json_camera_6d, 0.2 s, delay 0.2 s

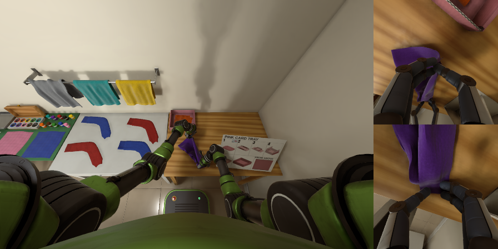R 129 324 983, -3 55 83, 87 -40 30, 18, tips 0 -19 145, 12 16 146, -12 16 146. L 35 95 1041, 3 52 85, 89 -40 22, 0, tips 0 4 141, 12 -6 144, -12 -7 144. Base. Head 0 57. Camera 1020, 0 -54 -84
{"right": {"position": [0.129, 0.324, 0.983], "rotation": [-0.500, -0.728, 0.469, 0.866, -0.404, 0.296], "gripper": 0.018, "thumb": [0.000, -0.019, 0.145], "index": [0.012, 0.016, 0.146], "middle": [-0.012, 0.016, 0.146]}, "left": {"position": [0.035, 0.095, 1.041], "rotation": [-0.457, -0.750, 0.478, 0.889, -0.403, 0.216], "gripper": 0.000, "thumb": [0.000, 0.004, 0.141], "index": [0.012, -0.006, 0.144], "middle": [-0.012, -0.007, 0.144]}, "base": [0.000, 0.000, 0.000], "head": [-0.001, 1.002]}

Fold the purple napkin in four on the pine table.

{"right": {"position": [0.130, 0.323, 0.984], "rotation": [-0.445, -0.760, 0.473, 0.890, -0.318, 0.327], "gripper": 0.026, "thumb": [0.000, -0.020, 0.146], "index": [0.012, 0.022, 0.149], "middle": [-0.012, 0.022, 0.148]}, "left": {"position": [0.035, 0.095, 1.042], "rotation": [-0.457, -0.750, 0.478, 0.889, -0.403, 0.217], "gripper": 0.000, "thumb": [0.000, -0.007, 0.135], "index": [0.012, 0.004, 0.139], "middle": [-0.012, 0.004, 0.139]}, "base": [0.000, 0.000, 0.000], "head": [0.000, 1.002]}
